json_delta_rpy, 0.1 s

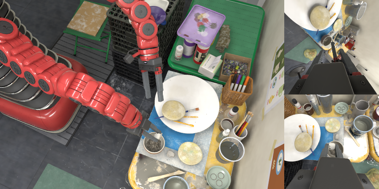R 808 -175 110, 55 8 -83, -2 -99 -11, 21. L 760 -70 197, 37 -62 -69, 77 -21 61, 56. Camera 873 -437 993, -18 40 -90, 93 37 -2

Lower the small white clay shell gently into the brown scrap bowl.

{"right": {"position": {"x": 0.1, "y": -0.2, "z": -4.5}, "rotation": {"roll": -0.7, "pitch": 0.2, "yaw": 0.2}, "grip": 0.23}, "left": {"position": {"x": 0.0, "y": 0.5, "z": -0.2}}}
